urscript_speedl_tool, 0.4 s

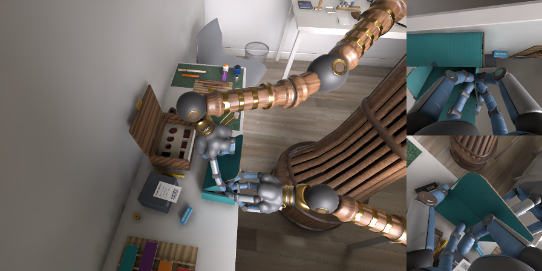R 71 680 370, 39 92 -6, -17 1 -99, 183, tips 0 -90 185, -26 0 113, 0 113 176, -49 2 180. L 84 724 269, -87 42 26, 8 64 -76, 8, tips 0 13 173, 12 -1 176, -3 -15 176, -18 1 177. Base. Camera 831, -2 82 57, 100 2 0

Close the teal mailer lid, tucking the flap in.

speedl(in_tool([0.003, -0.001, 0.009, 0.01, -0.09, 0.01]), a=5) # right
rq_move(36) # right
set_thumb([0.000, 0.000, 0.000]) # right
set_index([0.000, 0.000, 0.000]) # right
set_middle([0.000, 0.000, 0.000]) # right
set_ring([0.009, -0.008, -0.008]) # right
speedl(in_tool([0.026, -0.001, -0.112, 0.18, -0.05, 0.04]), a=5) # left
rq_move(246) # left
set_thumb([0.000, 0.000, 0.000]) # left
set_index([0.003, -0.001, -0.001]) # left
set_middle([0.000, 0.000, 0.000]) # left
set_ring([0.000, 0.000, 0.000]) # left
set_base([0.000, 0.000, 0.000])
